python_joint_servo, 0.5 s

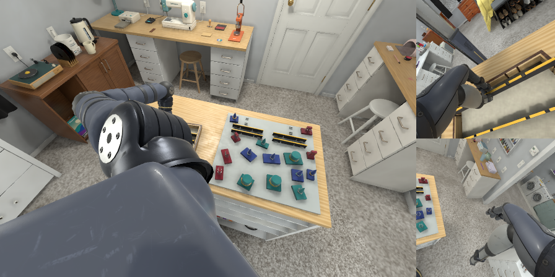R joints 103 39 -74 116 -107 98 -106, 496 -114 1337, 0 0 -100, 100 0 0, 96, tips 15 -12 123, 21 106 124, 4 106 125, -13 107 122, -28 104 102. L joints -47 59 31 77 88 -101 -156, 123 590 927, -2 0 -100, 59 81 -2, 0, tips 15 -37 125, 24 -52 126, 6 -53 126, -10 -41 59, -21 -40 54. Torso joints 872. Base. Head 62 54. Camera 84 64 1574, 28 51 -81, 88 -47 0
right.servo_j([1.800, 0.684, -1.300, 2.033, -1.859, 1.709, -1.857])
right.gripper.move(0.096)
right.move_thumb(0.015, -0.012, 0.123)
right.move_index(0.021, 0.106, 0.124)
right.move_middle(0.004, 0.106, 0.125)
right.move_ring(-0.013, 0.107, 0.122)
right.move_little(-0.028, 0.104, 0.102)
left.servo_j([-0.820, 1.028, 0.534, 1.348, 1.530, -1.769, -2.728])
left.gripper.move(0.000)
left.move_thumb(0.015, -0.037, 0.125)
left.move_index(0.024, -0.052, 0.126)
left.move_middle(0.006, -0.053, 0.126)
left.move_ring(-0.010, -0.041, 0.059)
left.move_little(-0.021, -0.040, 0.054)
torso.move(0.872)
base.move(0.000, 0.000, 0.000)
head.move(1.078, 0.947)

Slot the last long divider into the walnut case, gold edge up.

right.servo_j([1.800, 0.684, -1.300, 2.032, -1.859, 1.709, -1.857])
left.servo_j([-0.809, 1.029, 0.520, 1.340, 1.527, -1.764, -2.732])
left.move_thumb(0.016, -0.047, 0.123)
left.move_index(0.023, -0.047, 0.125)
left.move_middle(0.006, -0.049, 0.124)
left.move_ring(-0.010, -0.041, 0.060)
head.move(1.077, 0.946)
